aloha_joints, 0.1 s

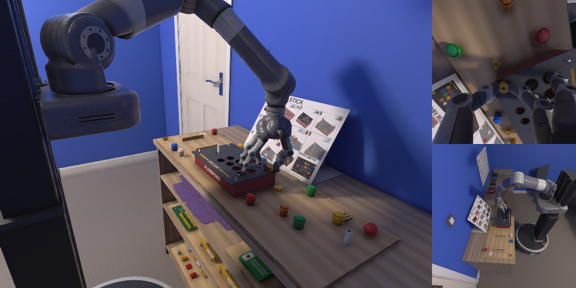R joints -26 63 -49 105 52 55 135, 576 -110 93, 0 1 -100, -87 49 0, 16, tips 0 -22 175, 30 94 176, 0 18 177, -30 95 177. Torso joints 870. Base. Camera -5 -688 477, 49 79 -36, 85 -53 1
[-0.446, 1.102, -0.852, 1.828, 0.911, 0.963, 2.352, 0.11, 0.000, -0.022, 0.175, 0.030, 0.094, 0.176, 0.000, 0.018, 0.177, -0.030, 0.095, 0.177, 0.870, 0.000, 0.000, 0.000]

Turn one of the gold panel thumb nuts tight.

[-0.453, 1.109, -0.863, 1.831, 0.921, 0.973, 2.401, 0.02, 0.000, -0.023, 0.175, 0.030, 0.094, 0.177, 0.000, 0.019, 0.177, -0.030, 0.095, 0.177, 0.870, 0.000, 0.000, 0.000]
